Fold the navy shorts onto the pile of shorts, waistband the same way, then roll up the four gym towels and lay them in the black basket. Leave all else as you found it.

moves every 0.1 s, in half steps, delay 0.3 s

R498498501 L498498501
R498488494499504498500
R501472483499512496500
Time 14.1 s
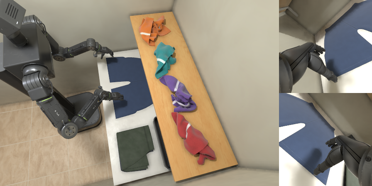C566 R469782361500600500594500533081t513490603i518589604m503589605r489590602l476588586e407728289 L445773454500600500406500467081t513510603i518411604m503410605r489410602l476412586e352755443

R503448466498522492500
R507426452499532488500
R508410441498538484500 L496500501
R509404437497542482500
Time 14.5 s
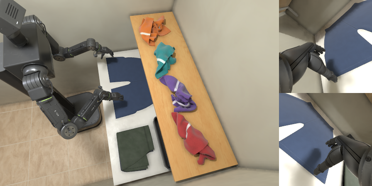C566 R469780359501600500595499530081t513490603i518589604m503589605r489590602l476588586e407728288 L445773454500600500406500467081t513510603i518411604m503410605r489410602l476412586e352755443

R507404438496540485500
R509410443496538485500e511454472
R507418452496534487500e544406465
R507436465497526488500e559382467
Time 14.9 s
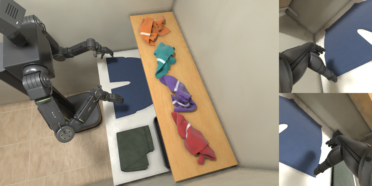C566 R471766350509600498599491510081t513490603i518589604m503589605r489590602l476588586e406723283 L445773454500600500406500467081t513510603i518411604m503410605r489410602l476412586e352755443

R504452470498520492500e557378473
R501466475499516496500e545392483
R500472477499514496500e537406492
R501472481499512496500e532414497
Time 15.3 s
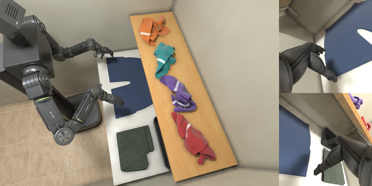C566 R473754343516599494598484493081t513490603i518589604m503590605r489590602l476588586e411711278 L444773454500600500406500467081t513510603i518411604m503410605r489410602l476412586e352755443

R501474481499512496500e527422499
R501474483499512498500e526424503
R499474482499512498500e520430503
R500470479499512496500e516436504
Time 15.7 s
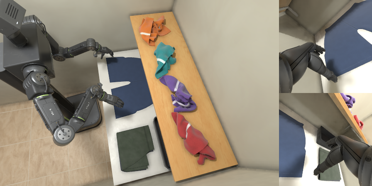C566 R474749339518598492597481485081t513490603i518589604m503590605r489590602l476588586e417695276 L445773454500600500406500467081t513510603i518411604m503410605r489410602l476412586e352755444

R500468479499514496500e520416511 Le500498500
R502466477498514494500e514420513
R504468476499512496500e507438509
R502474479
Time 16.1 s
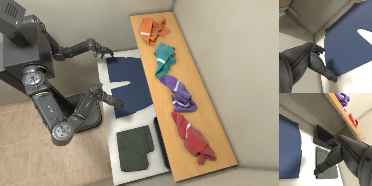C566 R474745336519598491596480479081t513490603i518589604m503590605r489590602l476588586e421683276 L445773454500600500406500467081t513510603i518411604m503410605r489410602l476412586e352755443

L498498501
hold
hold
hold
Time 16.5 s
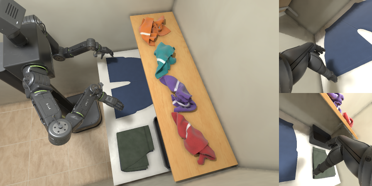C566 R475741333520597490594478474081t513490603i518589604m503590605r489590602l476588586e421674277 L445773454500600500406500467081t513510603i518411604m503410605r489410602l476412586e352755443

hold
hold
R496498501
R494496502
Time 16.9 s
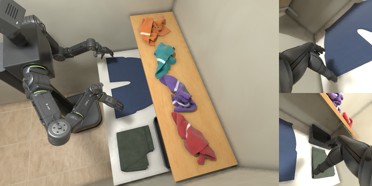C566 R475740332520597490594478473081t513490603i518589604m503590605r489590602l476588586e421673277 L445773454500600500406500467081t513510603i518411604m503410605r489410602l476412586e352755443

hold
hold
hold
hold
R499498502
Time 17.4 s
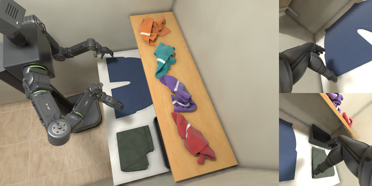C566 R474740333520597490594478473081t513490603i518589604m503590605r489590602l476588586e421673277 L445773454500600500406500467081t513510603i518411604m503410605r489410602l476412586e352755443

R504496507496496499500
R511494516491488498500e516496512
R520492527485480500500e524498518
R527490544479472500500e534504526
R534490561475462501500e547504541
R536490583473454501500e552512545
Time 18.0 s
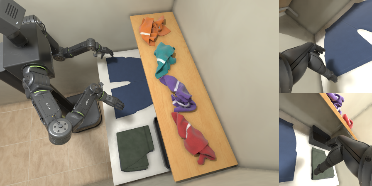C566 R476740334521597488595477477081t513490603i518589604m503590605r489590602l476588586e422673278 L445773454500600500406500467081t513510603i518411604m503410605r489410602l476412586e352755443

R538492604473448501500e560524558
R532498626473442501500e565540567
R525502647476436503500e565556575 Le503496495
R515508664480434504500e560574579
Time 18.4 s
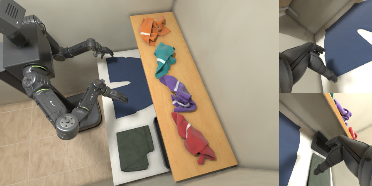C566 R482738343523595479597476500081t513490603i518589604m503590605r489590602l476588586e429673283 L445773454500600500406500467081t513510603i518411604m503410605r489410602l476412586e352755443

R504514674485434506500e549598586 Le500500506
R493516674492436509500e537618585
R486520664499440511500e518636584
R485526646506448513500e496648580
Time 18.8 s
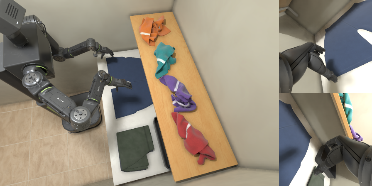C566 R487739366529592475591481536081t513490603i518589604m503590605r489590602l476588586e439680294 L445773454500600500406500467081t513510603i518411604m503410605r489410602l476412586e352755443

R486532620513456515500e473656574
R492544588515466517500e452656566
R499556554516476518500e433654557
R504572522516484520500e416644549
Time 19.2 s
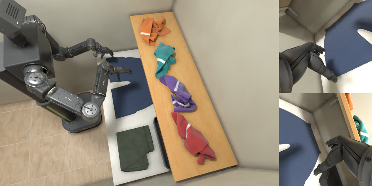C566 R486742392529594483576488564081t513490603i518589604m503590605r489590602l476588586e444700308 L445773454500600500406500467081t513510603i518411604m503410605r489410602l476412586e352755443

R504588493515492523500e404632542
R501600468513498523500e397614533
R496608449508502523500e397598527
R491608440505506519500e402580522
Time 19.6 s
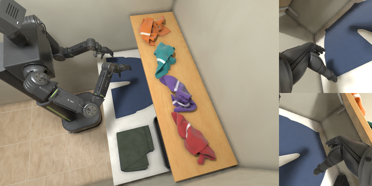C566 R485751402520598494568491573081t513490603i518589604m503590605r489590602l476588586e436724318 L445773454500600500406500467081t513510603i518411604m503410605r489410602l476412586e352755444

R486602437503508518500e413562516
R484588442500508515500e427546513
R482568453499506511500e444532510
R485544469e464520506
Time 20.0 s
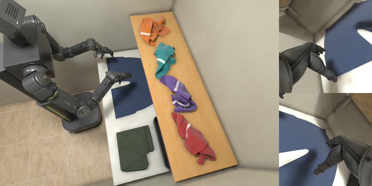C566 R485768395507600500569495572081t513490603i518589604m503590605r489590602l476588586e420741323 L445773454500600500406500467081t513510603i518411604m503410605r489410602l476412586e352755443

R491522484499502504500e483510505
hold
hold
hold
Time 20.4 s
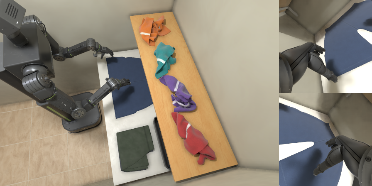C566 R482779388501600500571499570081t513490603i518589604m503590605r489590602l476588586e410747325 L445773454500600500406500467081t513510603i518411604m503410605r489410602l476412586e352755444

hold
L496500499
L484506496500504500500
L459518489498514501500e460504491
L423532476497526503500e421506479
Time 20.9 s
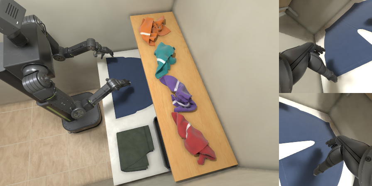C566 R482780388500600500572500570081t513490603i518589604m503590605r489590602l476588586e409748325 L445773454500600500406500467081t513510603i518411604m503410605r489410602l476412586e352755444

L384542464497538503500e382502467
L356542456499546502500e352490463
L344532455500548500500e339476460
L351518457501546498500e346464463
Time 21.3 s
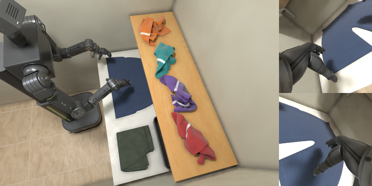C566 R482780388499600500572500570081t513490603i518589604m503590605r489590602l476588586e409748325 L438777452499600499403499475081t513510603i518411604m503410605r489410602l476412586e347756442

L373504463501538498500e370460468
L409498474501526498500e409466478
L448496486500516500500e449478488
L476498494e480490495
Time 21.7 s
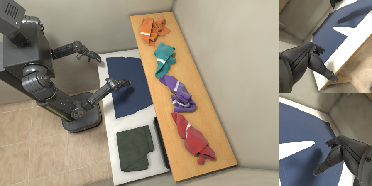C566 R482779388500600500572500570081t513490603i518589604m503590605r489590602l476588586e409748325 L414781445499600500400499501081t513510603i518411604m503410605r489410602l476412586e322753436

hold
hold
L498500499500500500500
hold
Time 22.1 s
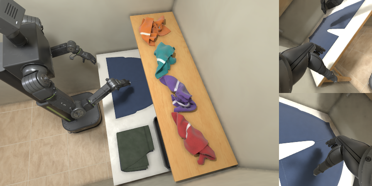C566 R482780388500600500572500570081t513490603i518589604m503590605r489590602l476588586e409747325 L405781443500600500400500510081t513510603i518411604m503410605r489410602l476412586e310749434

R498502499 L498502499
R498514501e500516500 L498514501e500516500
R498532501e500534500 L498532501e501534502
R498550501e500550500 L498550501e501550502
R498560501e498556501 L498560501e500556500
R498560501e498558501 L498560501e500556500
